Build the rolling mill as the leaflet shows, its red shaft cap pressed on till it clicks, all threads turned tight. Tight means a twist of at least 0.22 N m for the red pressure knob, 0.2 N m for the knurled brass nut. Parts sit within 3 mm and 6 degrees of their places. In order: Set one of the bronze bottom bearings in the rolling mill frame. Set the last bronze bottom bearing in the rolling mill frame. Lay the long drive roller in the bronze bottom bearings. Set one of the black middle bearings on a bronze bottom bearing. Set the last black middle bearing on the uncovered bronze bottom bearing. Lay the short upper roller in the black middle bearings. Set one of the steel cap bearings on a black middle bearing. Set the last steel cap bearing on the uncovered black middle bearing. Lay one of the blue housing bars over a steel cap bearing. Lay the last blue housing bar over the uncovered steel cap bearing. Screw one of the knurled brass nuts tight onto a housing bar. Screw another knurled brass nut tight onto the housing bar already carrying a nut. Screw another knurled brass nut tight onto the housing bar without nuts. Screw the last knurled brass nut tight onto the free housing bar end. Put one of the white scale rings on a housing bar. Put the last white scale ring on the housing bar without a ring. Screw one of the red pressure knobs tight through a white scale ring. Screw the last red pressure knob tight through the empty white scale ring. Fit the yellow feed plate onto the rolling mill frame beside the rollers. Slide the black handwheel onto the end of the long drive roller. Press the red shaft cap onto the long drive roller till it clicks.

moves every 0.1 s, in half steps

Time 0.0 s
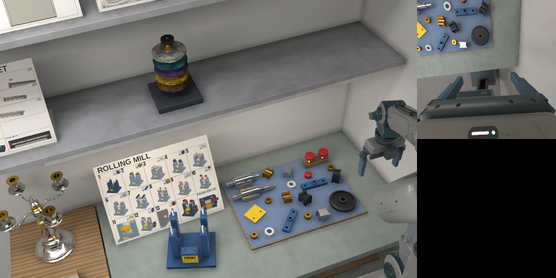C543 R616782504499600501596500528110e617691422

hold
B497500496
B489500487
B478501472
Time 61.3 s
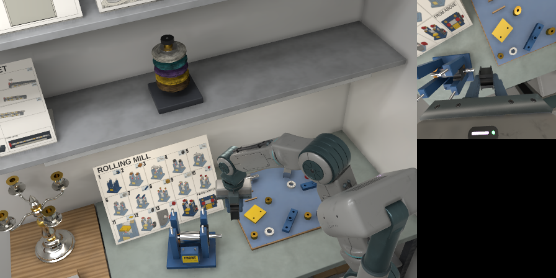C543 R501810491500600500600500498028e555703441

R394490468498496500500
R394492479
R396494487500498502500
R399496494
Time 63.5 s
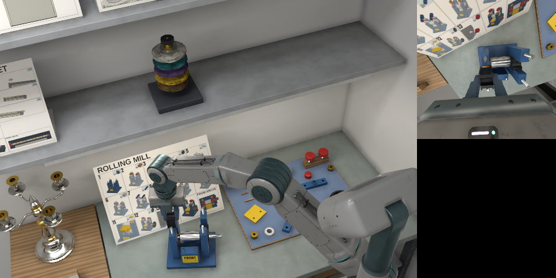C543 R449810486500600499600500500028e524727447

R502506502
R502508502
R500506500
R500506500
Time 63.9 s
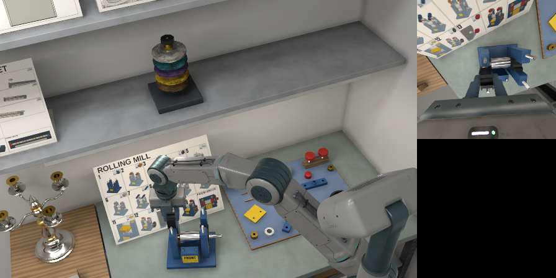C543 R449812486499600499600501500028e524727447

R502508498
R502508498
R500506498
hold
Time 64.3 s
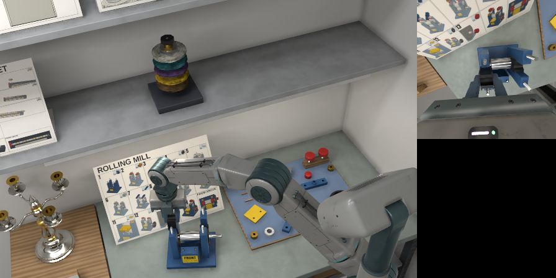C543 R449813486499600500600501500028e523727447

hold
hold
R500508498
R500520498
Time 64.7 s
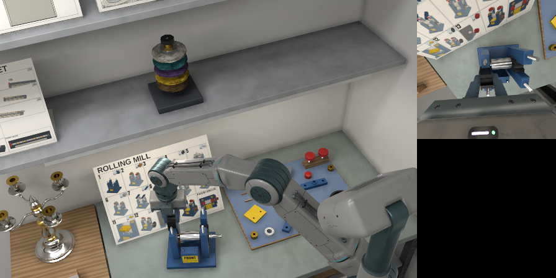C543 R449814486499600500600501500028e523728447

R500538498
R502548498
R500554498
R500554498e491522516
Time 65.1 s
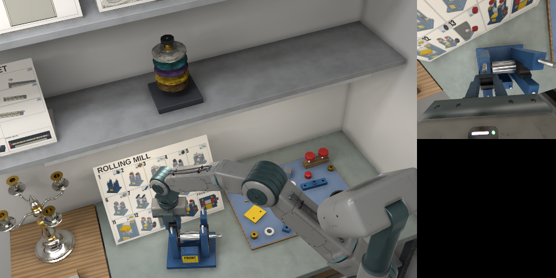C543 R449825486500600500600500500028e521731449

R500544498
R500534498
R500520498
R500510498
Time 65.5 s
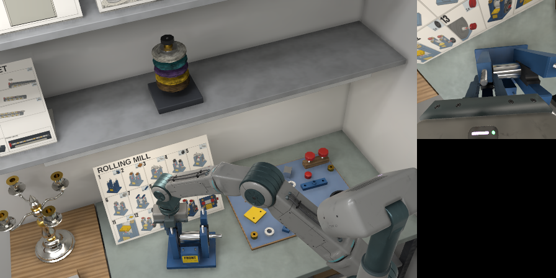C543 R449831486500600500600500500028e520734451

R500504498
hold
hold
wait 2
R500500498498500500510
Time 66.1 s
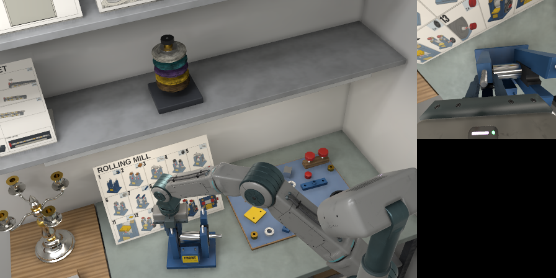C543 R449831486499600500600501500031e520734451

R500500498498500500507
R502498500
R502484502
R502466502
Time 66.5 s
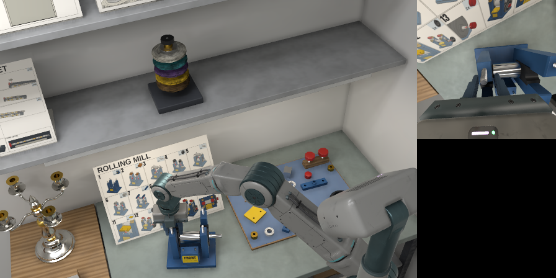C543 R449830486500600499600500500035e520734451

R500440500
R502420500
R504406503500498500500
R507406507500494500500
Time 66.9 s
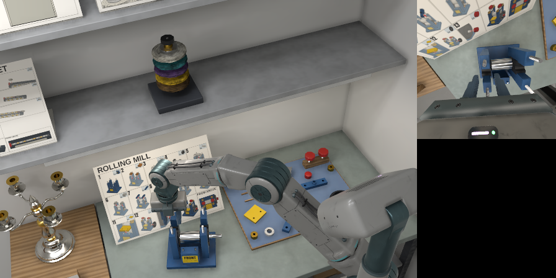C543 R449816486499600499600501500035e524728449

R516424520500484500500
R528448532500474498504
R545480552500462498500
R558508567500450500500
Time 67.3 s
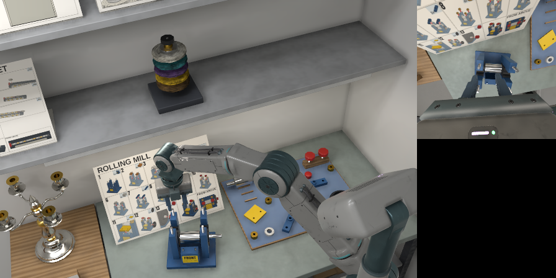C543 R456805494500600499598500522039e529724451

R571532582500440500500
R578540591500432500505
R581544594500430500500
R581542594500428500500
